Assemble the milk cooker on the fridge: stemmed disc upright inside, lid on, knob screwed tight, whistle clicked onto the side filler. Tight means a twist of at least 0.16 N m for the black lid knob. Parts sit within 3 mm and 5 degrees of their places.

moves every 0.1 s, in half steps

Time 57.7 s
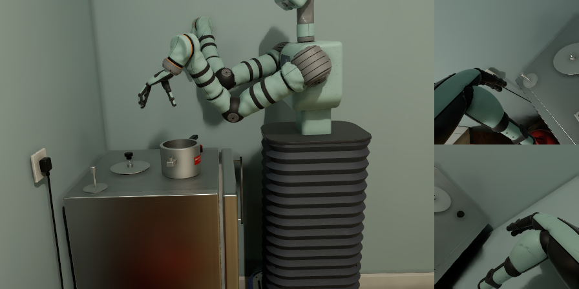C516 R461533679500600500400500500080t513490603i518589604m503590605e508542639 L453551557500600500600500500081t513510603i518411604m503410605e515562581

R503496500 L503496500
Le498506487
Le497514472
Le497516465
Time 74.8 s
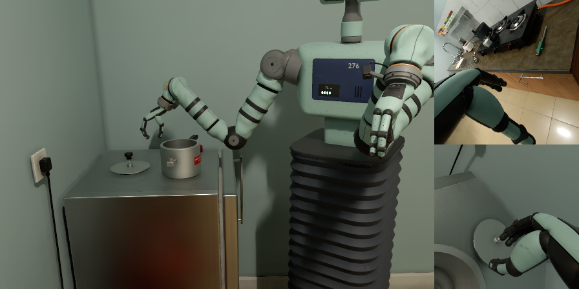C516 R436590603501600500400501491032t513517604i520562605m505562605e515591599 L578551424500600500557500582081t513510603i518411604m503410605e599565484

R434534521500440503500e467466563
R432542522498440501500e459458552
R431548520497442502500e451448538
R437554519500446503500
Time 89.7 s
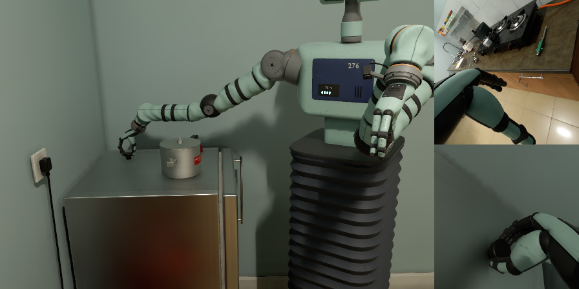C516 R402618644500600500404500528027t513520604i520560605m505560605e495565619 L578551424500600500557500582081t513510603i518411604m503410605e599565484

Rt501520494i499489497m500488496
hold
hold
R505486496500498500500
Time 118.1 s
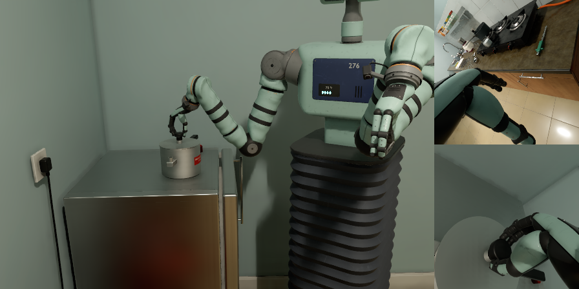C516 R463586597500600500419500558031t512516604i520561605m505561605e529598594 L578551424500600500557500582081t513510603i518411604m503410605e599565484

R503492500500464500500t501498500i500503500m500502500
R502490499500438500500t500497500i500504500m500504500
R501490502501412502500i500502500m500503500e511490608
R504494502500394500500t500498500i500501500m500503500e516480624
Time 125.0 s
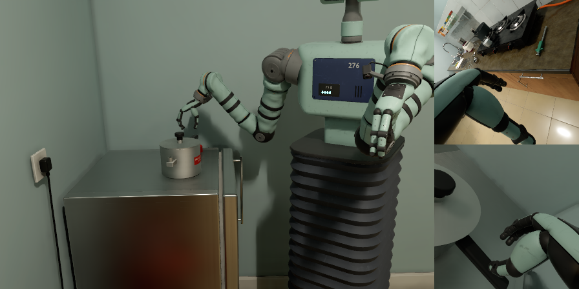C516 R471588632500600499401500513037t512514605i520564606m505564605e547594627 L578551424500600500557500582081t513510603i518411604m503410605e599565484

R525538603501510502500e543500508
R526542600501510502500t501500500e538500505
R525550596502510499500e531500502
R521558584502508499500e524502495
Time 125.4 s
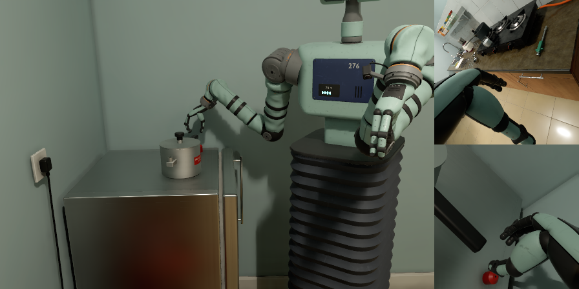C516 R476598654500600499402501521036t513515605i520564606m505564605e555593629 L578551424500600500557500582081t513510603i518411604m503410605e599565484

R515560565503506500500
R511548539
R506532515
R504516502
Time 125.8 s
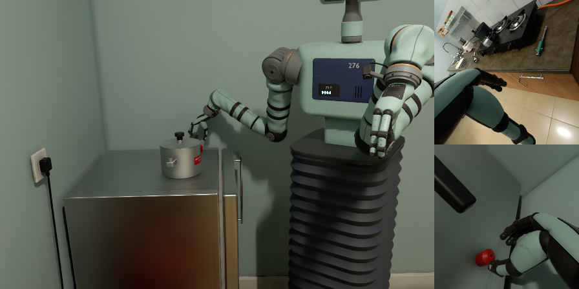C516 R478609664500600500403500523036t513515605i520564606m505564605e558594628 L578551424500600500557500582081t513510603i518411604m503410605e599565484

hold
hold
hold
hold
hold
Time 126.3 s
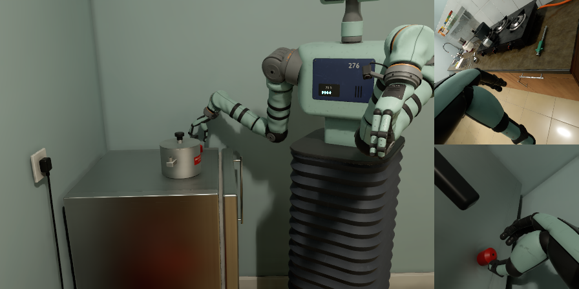C516 R478610664500600500403500523036t513515605i520564606m505564605e559594627 L578551424500600500557500582081t513510603i518411604m503410605e599565484

R503504500
R503514500t500503500i500496500m500497500
R502524499t500505500i500494500m500495500
R502530499t500505500i500494500m500495500
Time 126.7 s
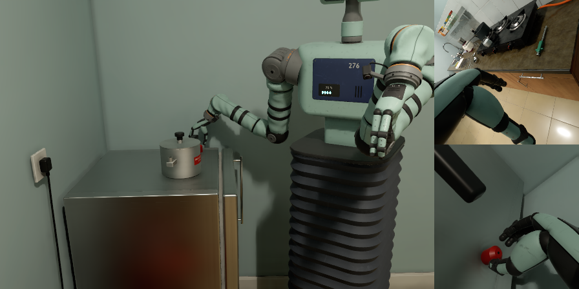C516 R478615664500600500403500523029t513518605i520560606m505560605e559595626 L578551424500600500557500582081t513510603i518411604m503410605e599565484

R502526499t500505500i500494500m500495500
R503518500t500504500i500494500m500495500e499506486
R503508500t500505500i500494500m500495500
Rt500502500i500493500m500497500
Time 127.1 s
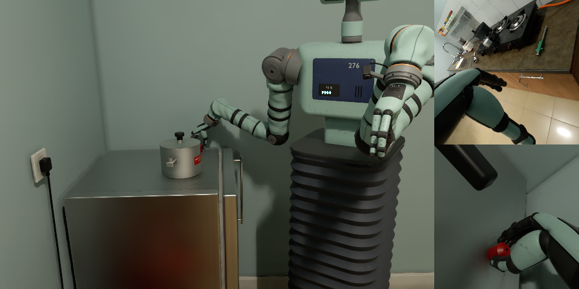C516 R478619664500600500403500523021t513521605i520554606m505556606e559596623 L578551424500600500557500582081t513510603i518411604m503410605e599565484

Rt500505499i500497499m500498499
Rt501513496i499494497m500495497
Rt502521493i498491496m500491496
Rt501515496i498493498m500494498
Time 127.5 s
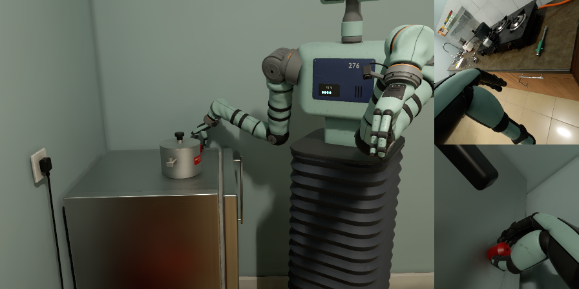C516 R478619664500600500403500523018t513523604i520553605m505555605e559596623 L578551424500600500557500582081t513510603i518411604m503410605e599565484

Rt501514496
Ri499493498
hold
R503496500
R503484500
R503466500
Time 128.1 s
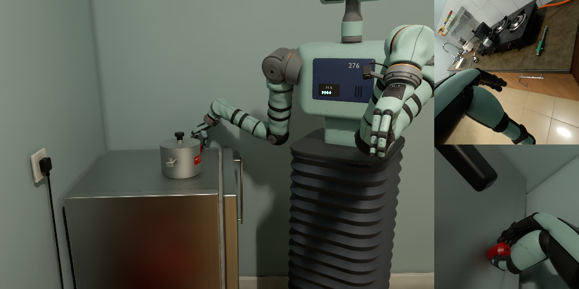C516 R478618664500600500403500523018t513523604i520553606m505555605e559596624 L578551424500600500557500582081t513510603i518411604m503410605e599565484

R502442499
R501420494
R496410471t502515495i498492497m500493497e482488526
R490410445t502517495i498491497m500492497e473492517
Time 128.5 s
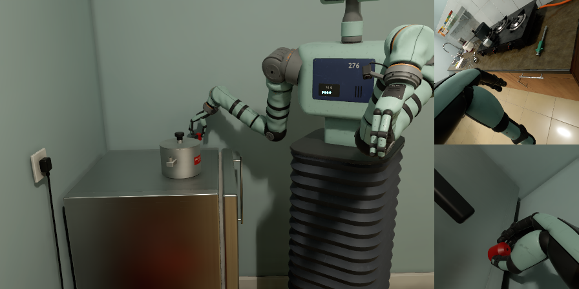C516 R477602661500600501403500523018t513523604i520553605m505555605e557593629 L578551424500600500557500582081t513510603i518411604m503410605e599565484

R484416427t502519493i498490496m500491496e468492513
R482428417t502520493m499490496e464492511
R480438408e457492509
R481444402e451492508
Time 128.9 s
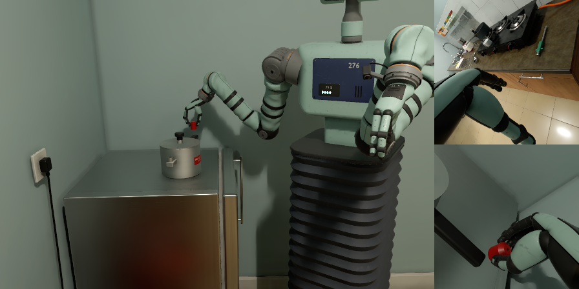C516 R473587643500600501403500523018t513523604i520553605m505555605e549592631 L578551424500600500557500582081t513510603i518411604m503410605e599565484

R479450399497500500500e446488507
R478454398e447472526
R476458396498500501500e451442565
R478466395e445410592
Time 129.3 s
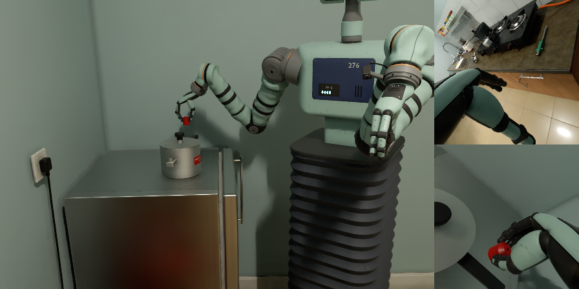C516 R467577620500600501403499524018t513524604i520553605m504555605e537584639 L578551423500600500557500582081t513510603i518411604m503410605e599565484

R480476394e428396577
R479482392e411408535
R479490389e403414506
R479500389
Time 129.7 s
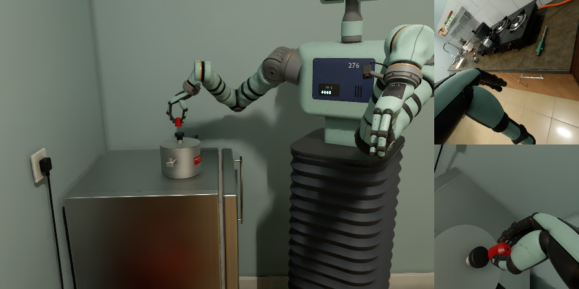C516 R463574599500600501403499524018t513524604i520553605m504555605e518562649 L578551424500600500557500582081t513510603i518411604m503410605e599565484

R480516394
R480532401
R485552425e464526444
R491562450e493550456
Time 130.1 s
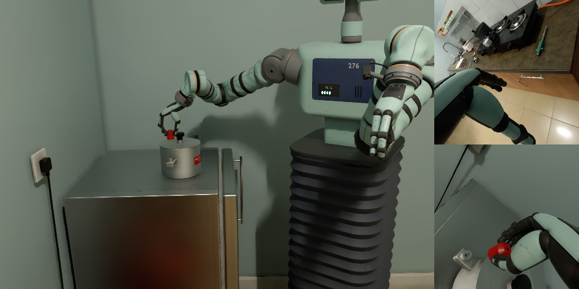C516 R458582575500600501403500524018t513524604i520553605m504555605e504559638 L578551423500600500557500582081t513510603i518411604m503410605e599565484

R497552472
R502534489
R503514498
R503502500
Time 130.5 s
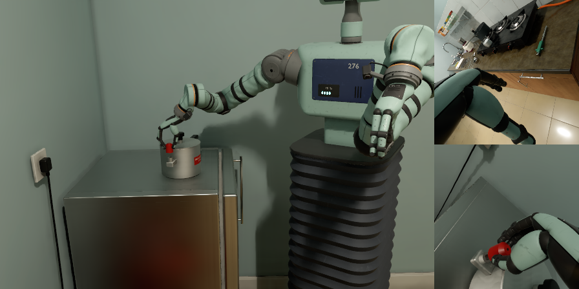C516 R457591572500600500403500524018t513524604i520553605m504555605e505565635 L578551424500600500557500582081t513510603i518411604m503410605e598565484

hold
hold
R503506498
R503514498
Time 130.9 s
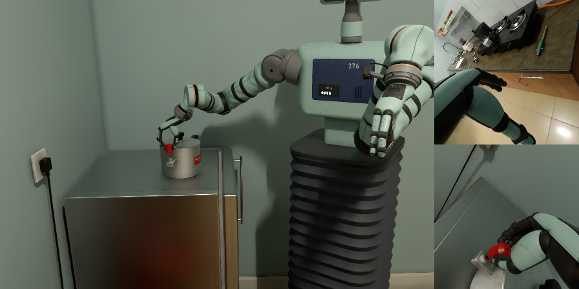C516 R457592571500600500403500524018t513524604i520553605m504555605e505565635 L578551423500600500557500582081t513510603i518411604m503410605e598565484

R504516499
R504516499
R503516500
R503514500
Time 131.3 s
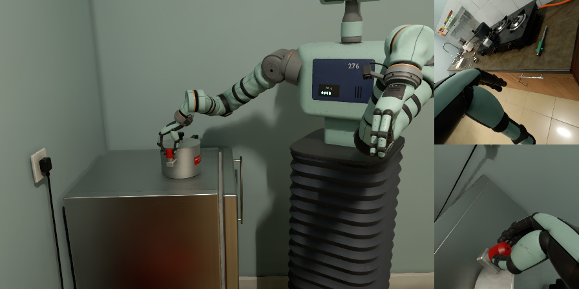C516 R457596571499600500403500524017t513524604i520553605m504555605e506567634 L578551424500600500557500582081t513510603i518411604m503410605e598565484

R504518502
R504520502
R503520500
hold
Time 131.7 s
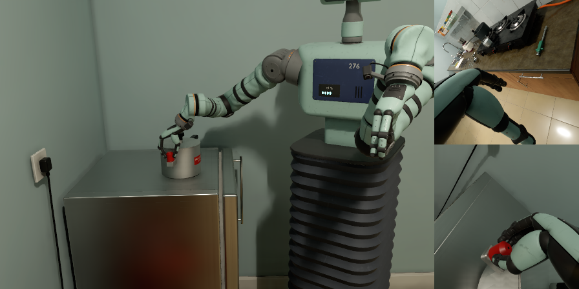C516 R457599571500600500403500524017t513524604i520553605m504555605e507568635 L578551423500600500557500582081t513510603i518411604m503410605e598565484

Rm501491497
hold
hold
R501504502
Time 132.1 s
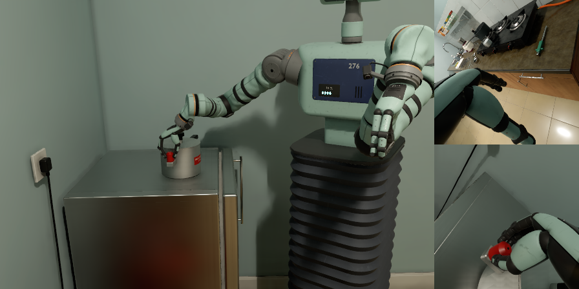C516 R457599571499600500403500524018t513523604i520553605m505555605e507568635 L578551424500600500557500582081t513510603i518411604m503410605e598565484

R501508502
R503510500
R503514500
R501514502
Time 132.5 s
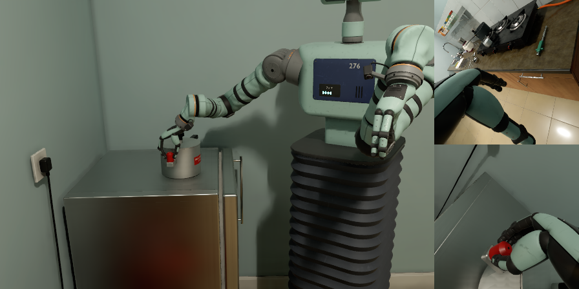C516 R457600571499600500403499524017t513523604i520553605m505555604e508568635 L579551423500600500557500582081t513510603i518411604m503410605e599565484

R501514502
hold
hold
R501506502
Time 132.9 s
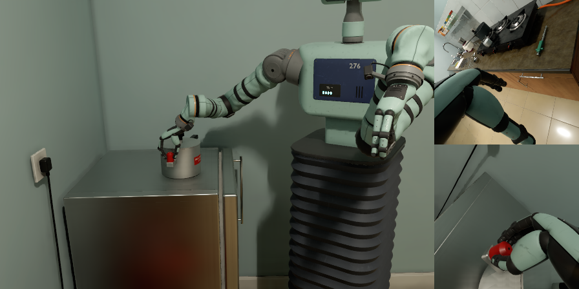C516 R457600571499600500403499524017t513523604i520552605m505555604e508569634 L579551423500600500557500582081t513510603i518411604m503410605e599565484

R501500502
R501496502
R501492502
R501492502
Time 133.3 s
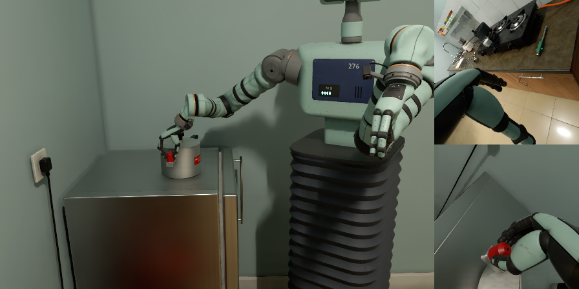C516 R457599571500600500403500524018t513523604i520552605m505555604e507568635 L578551423500600500557500582081t513510603i518411604m503410605e598565484

R503492500
hold
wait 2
R503494500t501510498i499495499m500495499
R503498500t500499500i500499500m500499500
